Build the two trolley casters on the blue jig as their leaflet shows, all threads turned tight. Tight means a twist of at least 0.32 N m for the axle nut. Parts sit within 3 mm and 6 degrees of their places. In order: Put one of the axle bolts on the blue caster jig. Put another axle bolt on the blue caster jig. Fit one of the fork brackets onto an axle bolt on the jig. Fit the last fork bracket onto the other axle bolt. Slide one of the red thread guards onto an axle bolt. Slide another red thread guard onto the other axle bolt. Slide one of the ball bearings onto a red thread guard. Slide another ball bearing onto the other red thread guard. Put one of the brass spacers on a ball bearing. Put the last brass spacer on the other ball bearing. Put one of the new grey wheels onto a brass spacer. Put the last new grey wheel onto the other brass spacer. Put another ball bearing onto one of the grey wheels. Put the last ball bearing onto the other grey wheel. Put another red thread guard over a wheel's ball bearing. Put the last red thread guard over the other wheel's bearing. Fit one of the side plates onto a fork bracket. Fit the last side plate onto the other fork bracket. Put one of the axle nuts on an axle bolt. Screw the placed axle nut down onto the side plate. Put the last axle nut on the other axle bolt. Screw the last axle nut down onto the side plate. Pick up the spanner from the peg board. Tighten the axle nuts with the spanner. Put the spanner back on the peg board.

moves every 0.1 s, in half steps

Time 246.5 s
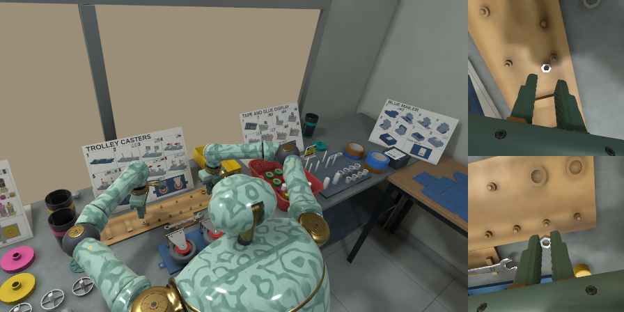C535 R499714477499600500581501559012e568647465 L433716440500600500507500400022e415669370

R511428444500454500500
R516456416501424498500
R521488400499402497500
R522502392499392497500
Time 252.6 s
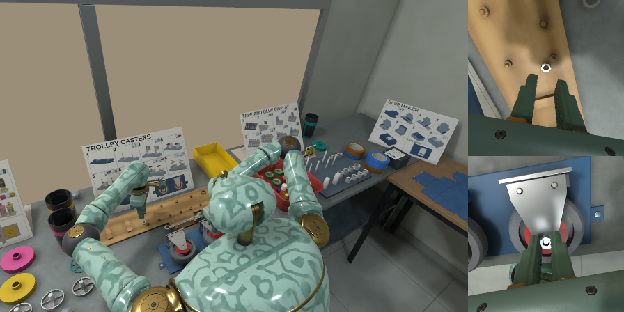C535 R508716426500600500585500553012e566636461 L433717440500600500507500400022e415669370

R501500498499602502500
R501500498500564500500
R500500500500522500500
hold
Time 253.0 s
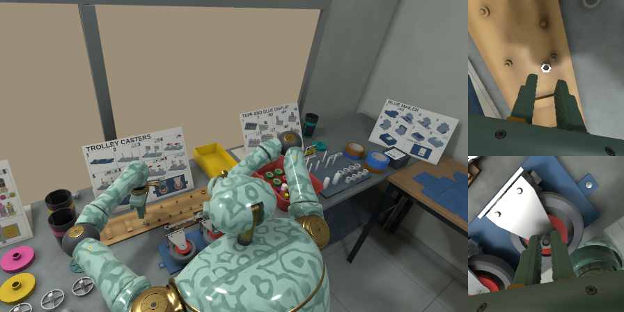C535 R508716426500600500600500507012e565630458 L433716440500600500507500400022e415669370

hold
R501500498500450500510
R501500498500402500508
R500500500500386500500
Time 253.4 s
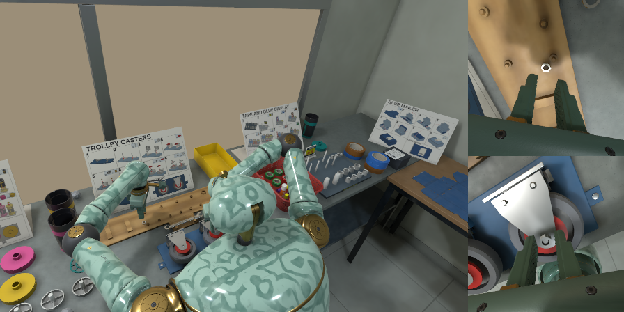C535 R508716426500600499591501541020e566634460 L433716440500600500507500400022e415669370

R500498500502386501500
R501498498503386499500
R501500498501384498500
R501500498501384498500e502550516
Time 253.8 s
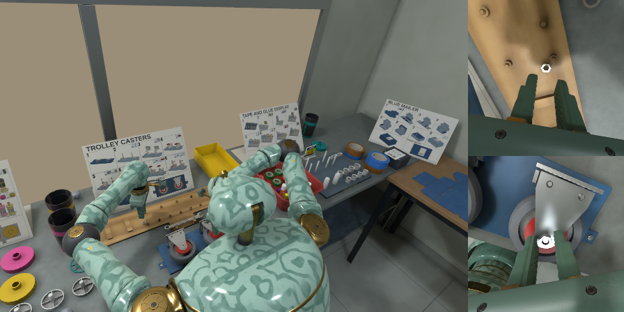C535 R508716426500600499527501596020e567643464 L433716440500600500507500400022e415669370

R501500498500386500500
R501500498500384500500
R502500501502384501500
R501498498502386501500
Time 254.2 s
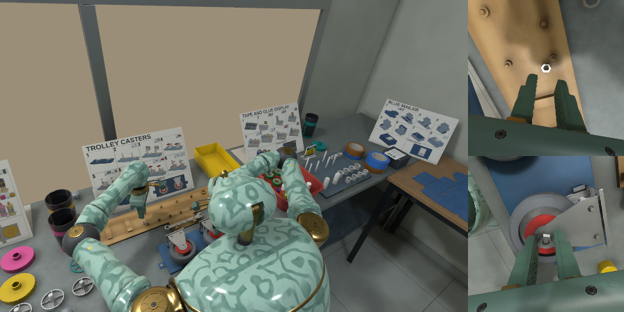C535 R508716426500600499443501582020e567653466 L433716440500600500507500400022e415669370

R501498498501386498500
R501500498501386498500
R500500500502386501500
R501500498502384501500e497546503
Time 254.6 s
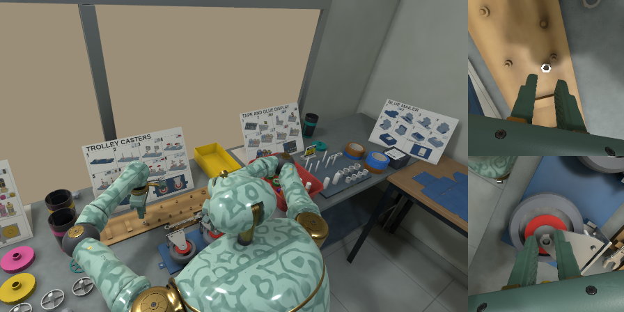C535 R508716426501600500400501510020e567661467 L433716440500600500507500400022e415669370

R501500498501384498500
R500500500501384498500
R500498500500386500500
R501498498502386501500e497546497
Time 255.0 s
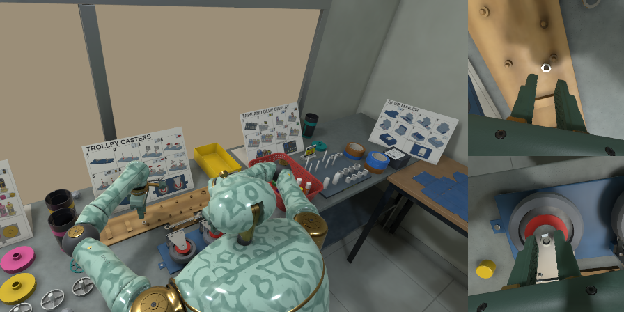C535 R508715426501600500429501430020e566670467 L433716440500600500507500400022e415669370

R501500498502386501500
R501500498500386500500
R501500498500386500500
R500500500500386500500e495528496
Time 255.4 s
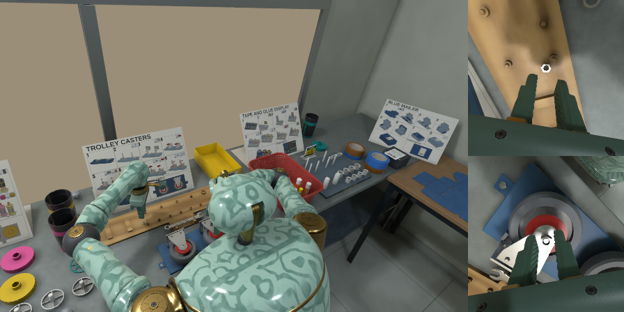C535 R508715426500600500508500400020e565679466 L433717440500600500507500400022e415669370

R501500498501394498500e498510499
R501498498502434501500
R501498498502476501500
hold
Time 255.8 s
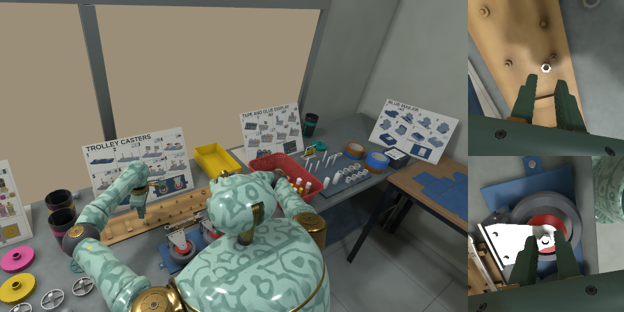C535 R508715426499600501556501417020e564681466 L433716440500600500507500400022e415669370

hold
R500500500500548500488
R502500501500596500500
R502498501499616502500
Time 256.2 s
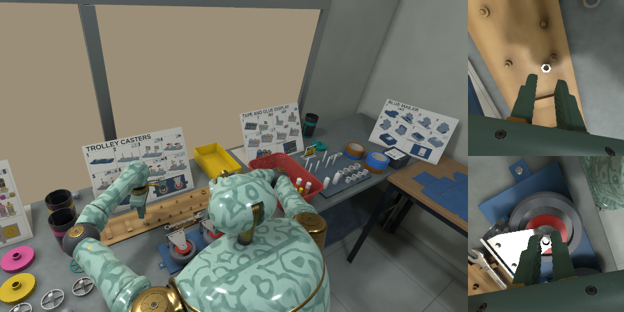C535 R508716426500600501524501403013e565677466 L433716440500600500507500400022e415669370

R500498500499616502500
R501498498500614500495e501460503
R501498498500616500500
R501498498499616502500
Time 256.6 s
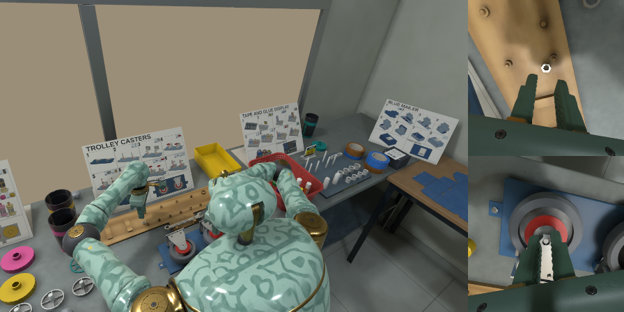C535 R508716426501600501440501420013e566667467 L433716440500600500507500400022e415669370

R502498501499614502500
R502498501500614500500
R501498498498616499500
R501498498500614500500
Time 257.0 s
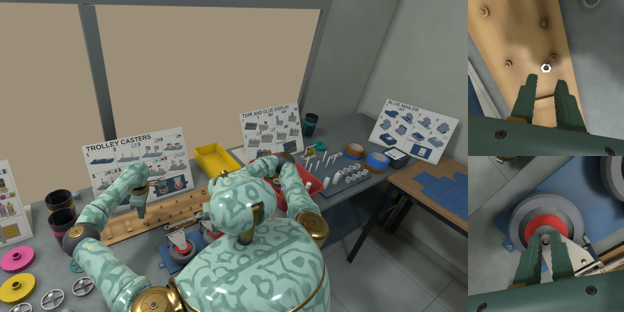C535 R508716426501600500400501494013e567657467 L433716440500600500507500400022e415669370

R501498498500614500500e500464496
R500498500499616502500
R500498500499616502500
R501498498500616500500
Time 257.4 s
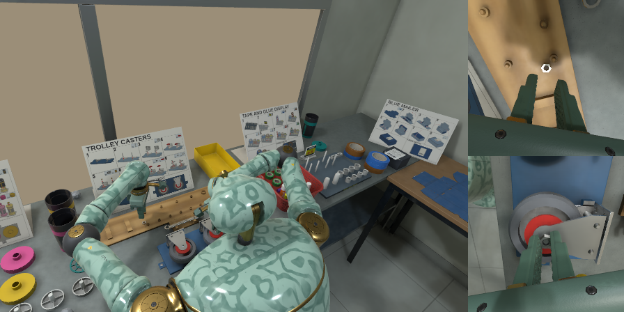C535 R508716426500600500431500573013e567649466 L433716440500600500507500400022e415669370

R501498498500614500500
R500498500499614502500
R500498500499614502500
R500498500499616502500
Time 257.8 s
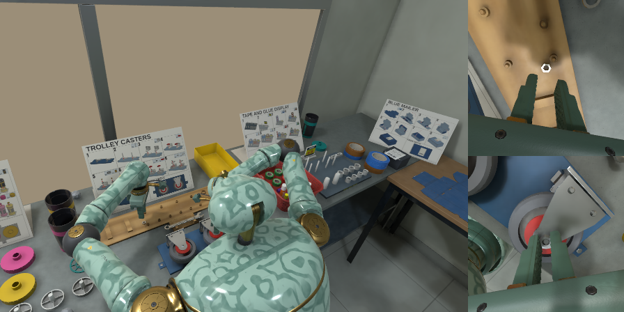C535 R508716426500600500511500599012e566640463 L433716440500600500507500400022e415669370

R500498500499614502500
R501498498499614502500
R501498498500616500500
R501498498500614500500
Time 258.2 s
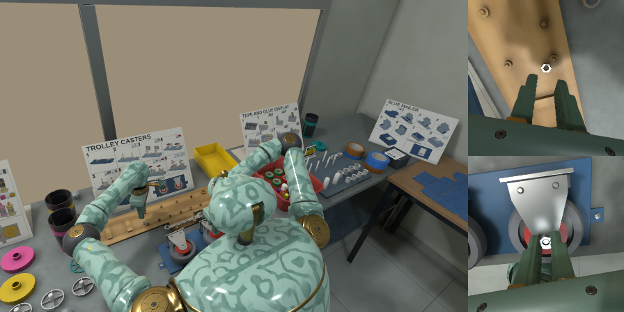C535 R508716426500600500584500555012e565630458 L433716440500600500507500400022e415669370

R500498500499606502500
R500498500499568502500
hold
hold
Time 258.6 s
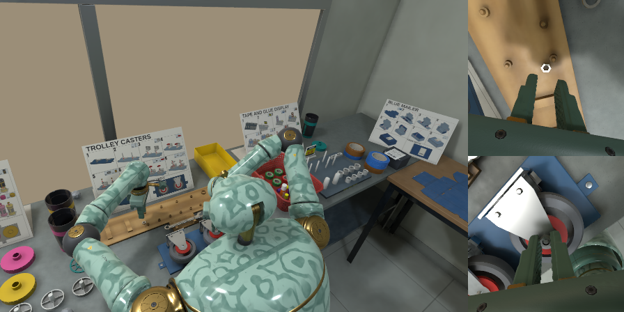C535 R508716426500600500600500507012e563624455 L433716440500600500507500400022e415669370

hold
R501498498500452500510
R501498498500404500508
R500498500500386500500
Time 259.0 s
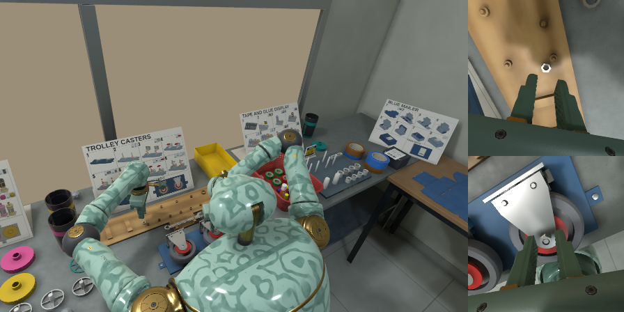C535 R508716426500600499591500541021e565628457 L433716440500600500507500400022e415669370

R501500498500384500500
R501500498502384501500
R501500498502384501500e505550519
R502500501501386498500
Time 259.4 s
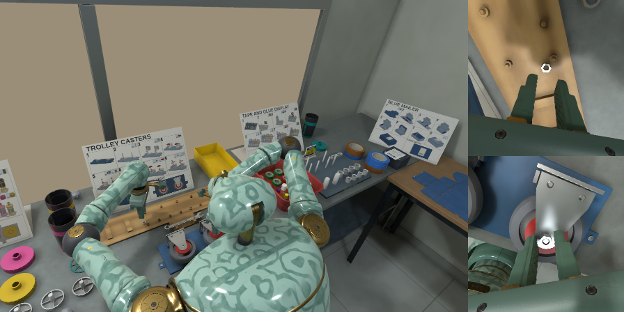C535 R508716426499600499526501596020e567638462 L433716440500600500507500400022e415669370

R502500501501386498500
R501500498501386498500
R501500498500386500500
R501500498500384500500
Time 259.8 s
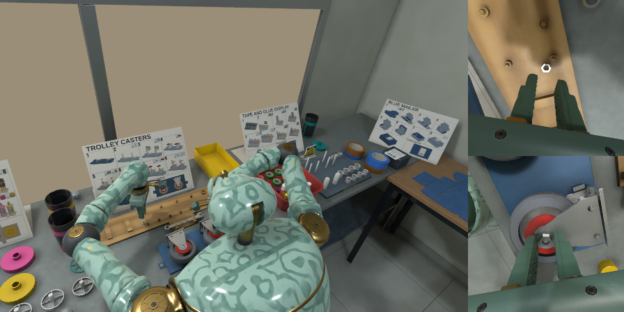C535 R508716426501600499444501583020e567648465 L433716440500600500507500400022e415669370

R501500498502384501500
R501498498502384501500
R501498498503386499500
R501500498501386498500e494544504
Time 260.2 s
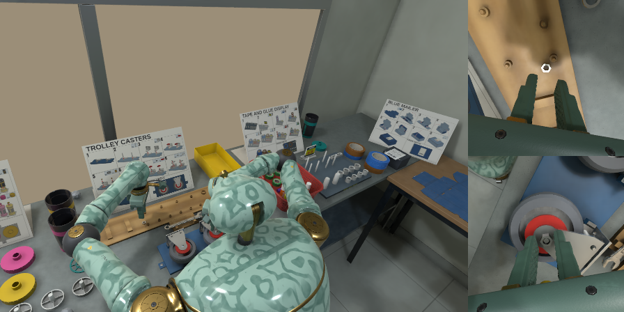C535 R508716426501600500400501510020e567656467 L433716440500600500507500400022e415669370

R500500500500384500500
R500500500500384500500
R501500498502386501500
R501500498502384501500
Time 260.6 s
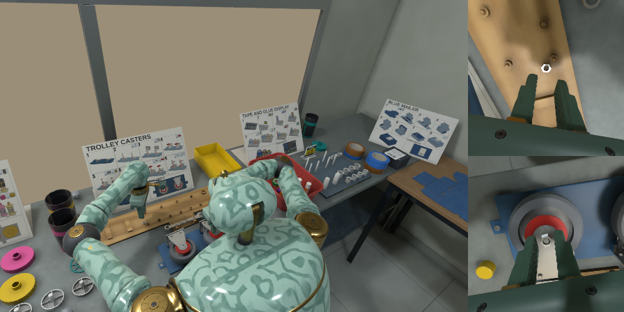C535 R508716426500600500429500430020e566665467 L433716440500600500507500400022e415669370

R500500500501386498500e497546501
R501500498501386498500
R501500498500386500500
R501498498500386500500
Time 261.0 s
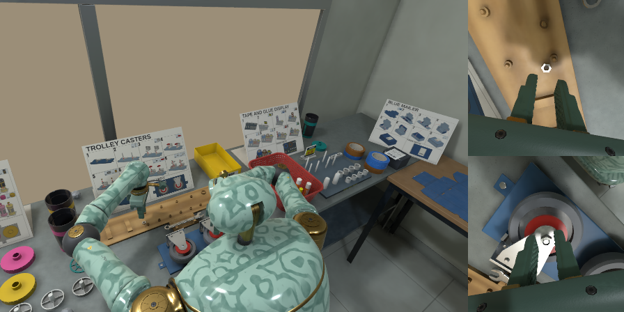C535 R508716426500600500508500400020e565675467 L433716440500600500507500400022e415669370

R501498498502394501500e494544493
R500500500502432501500
R500500500500476500500
hold
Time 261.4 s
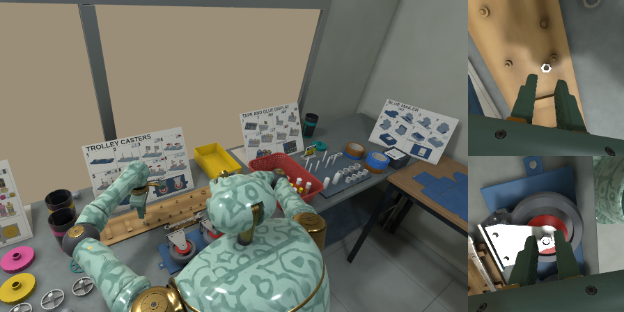C535 R508716426499600500556501417020e565681466 L433716440500600500507500400022e415669370

hold
R501500498500550500488
R501500498500598500500
R502498501500614500500
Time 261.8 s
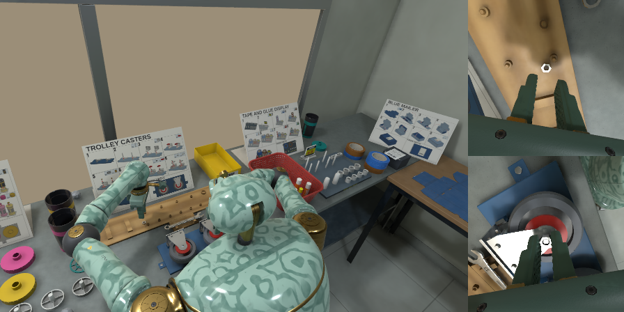C535 R508716426500600501523501403014e565676467 L433716440500600500507500400022e415669370

R500498500500614500500e507460505
R500498500499616502500
R503498499499616502495
R503498499500614500500
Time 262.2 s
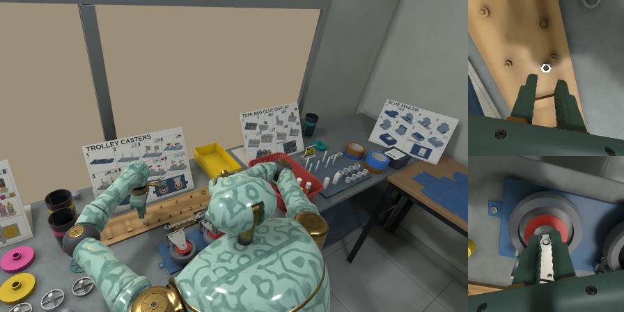C535 R508716426500600500441500420014e567667467 L433716440500600500507500400022e415669370

R501498498500614500500
R500498500500616500500e499460497
R500498500500616500500
R500498500500616500500
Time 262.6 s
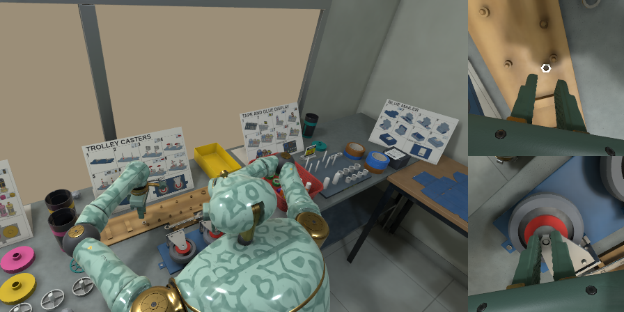C535 R508716426501600500400501494014e567658467 L433716440500600500507500400022e415669370

R501498498499614502500
R501498498499616502500
R501498498499616502500
R500498500498614499500
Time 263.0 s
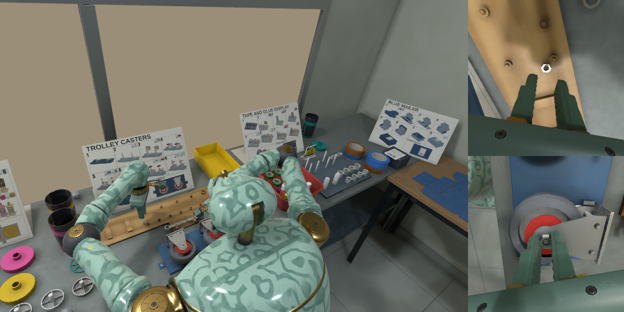C535 R508716426500600500432500573014e567648465 L433716440500600500507500400022e415669370

R500498500498614499500
R501498498500616500500e501464492
R501498498501614503500
R500500500499614502500
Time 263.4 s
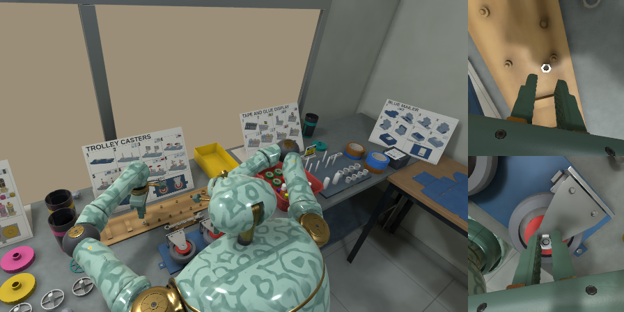C535 R508716426500600500511500599014e566640463 L433717440500600500507500400022e415669370

R500498500499616502500
R503498499500616500500
R501498498500614500500
R500498500499614502500
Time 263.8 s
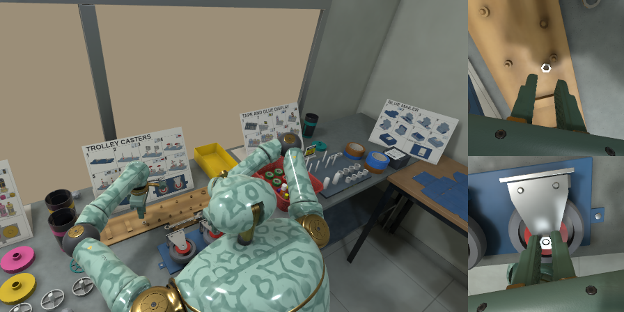C535 R508716426500600500583500555014e565631459 L433716440500600500507500400022e415669370

R500498500499608502500
R500498500499568502500
hold
R500498500500502500500
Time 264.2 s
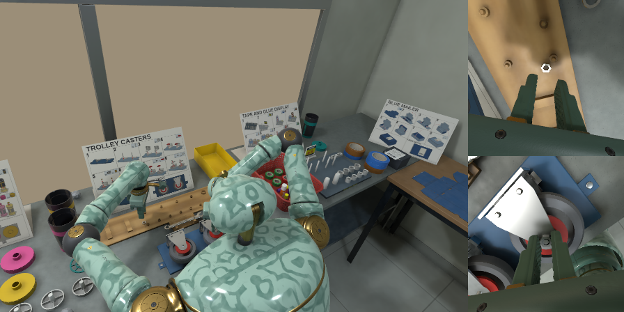C535 R508716426499600500600501507014e564625455 L433716440500600500507500400022e415669370

hold
hold
R501498498500452500510
R501498498500404500506
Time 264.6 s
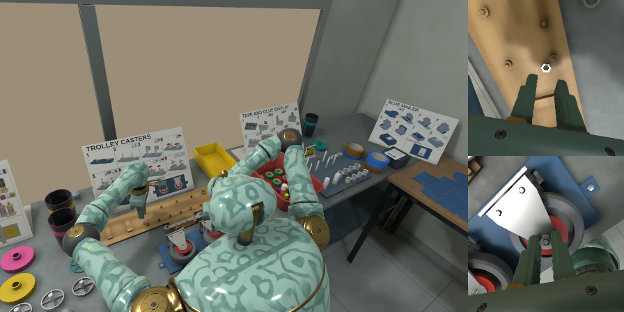C535 R508716426500600499598500521022e564627456 L433716440500600500507500400022e415669370

R502500501502386501500
R501500498502384501500
R501500498501384498500
R501500498501384498500
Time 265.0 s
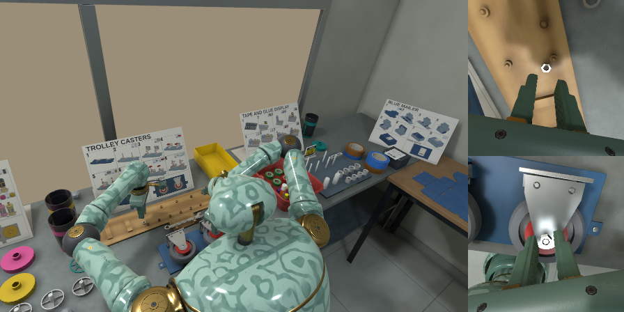C535 R508716426500600499547501588020e566636461 L433716440500600500507500400022e415669370

R501500498501386498500
R501500498500386500500
R500498500500384500500
R502498501502384501500
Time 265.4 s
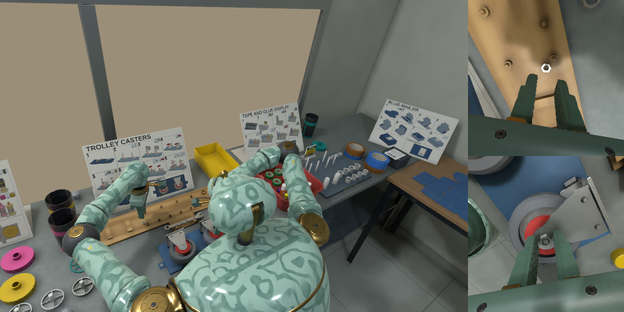C535 R508716426500600499463501593020e567645465 L433716440500600500507500400022e415669370

R501500498503386499500
R501500498503384499500e498546510
R501500498500386500500
R503500499500384500500
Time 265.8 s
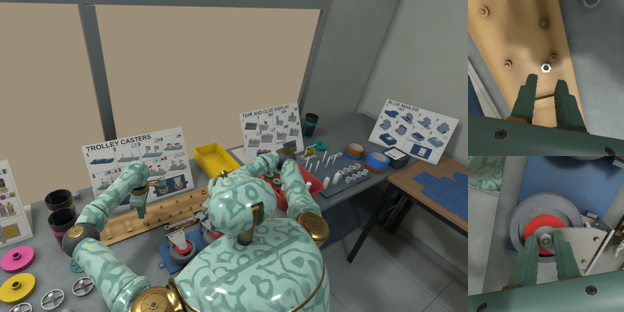C535 R508716426500600500405501531020e567655467 L433717440500600500507500400022e415669370

R501500498501384498500
R500500500503386499500
R500500500502386501500
R501500498500384500500
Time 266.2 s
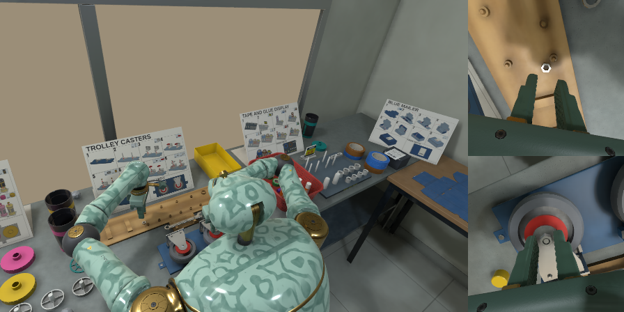C535 R508716426500600501415501447020e567663467 L433716440500600500507500400022e415669370

R501500498500384500500e494548498
R501498498500384500500
R501500498500386500500
R500500500502386501500
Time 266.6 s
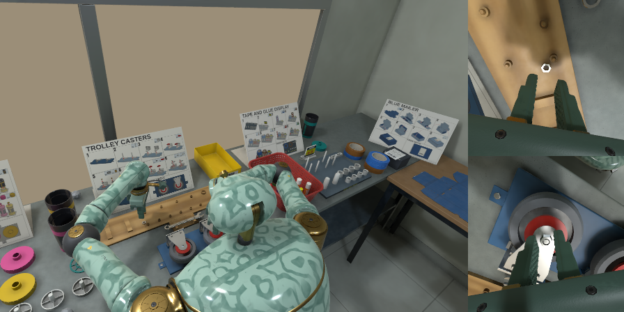C535 R508716426500600500486500401020e566673467 L433716440500600500507500400022e415669370

R500500500502386501500e492546492
R501500498503394499500
R501500498501434498500
R501498498500476500500
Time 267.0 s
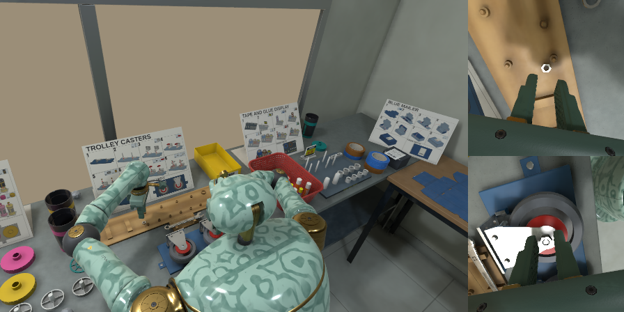C535 R508716426500600500555501416020e565680466 L433716440500600500507500400022e415669370

hold
hold
R500500500500550500489
R500500500500598500500e504466506
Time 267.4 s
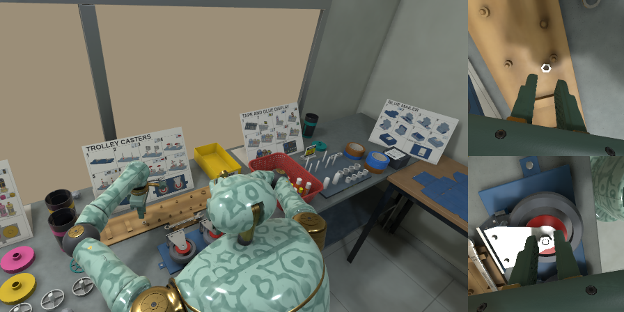C535 R508716426500600500544501410014e565679466 L433716440500600500507500400022e415669370

R500498500500614500500
R501498498500616500500
R500498500499616502494
R502498501499614502500e507462503
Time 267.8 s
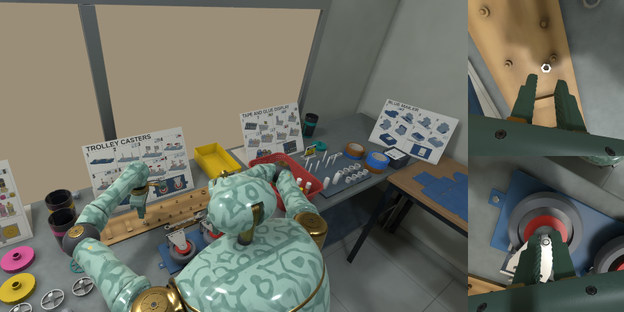C535 R508716426500600500459501409014e566669467 L433716440500600500507500400022e415669370

R503498499500614500500
R501498498500614500500
R500498500500616500500
R500498500500616500500
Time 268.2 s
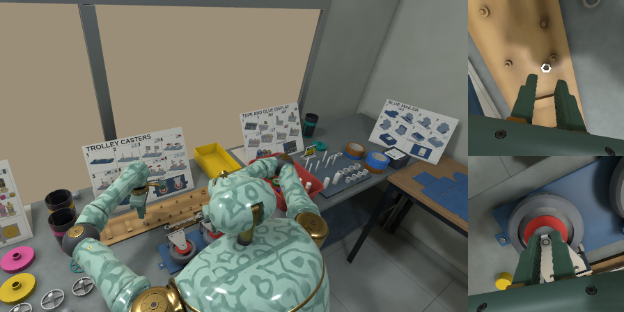C535 R508716426501600500404501473014e567660467 L433716440500600500507500400022e415669370

R501498498500614500500e502466496
R501498498500614500500
R501498498499616502500
R500500500499616502500
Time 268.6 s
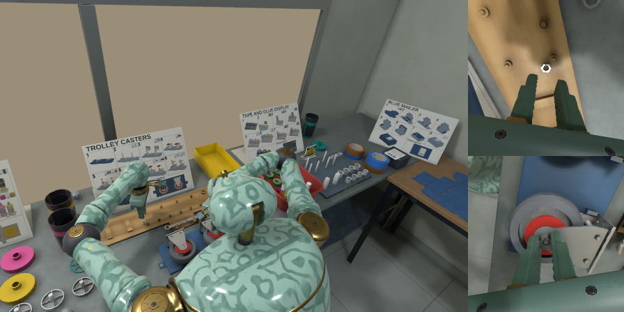C535 R508716426501600500417501556014e567652466 L433716440500600500507500400022e415669370

R500498500499614502500
R500498500500614500500
R500498500500614500500
R500498500500616500500
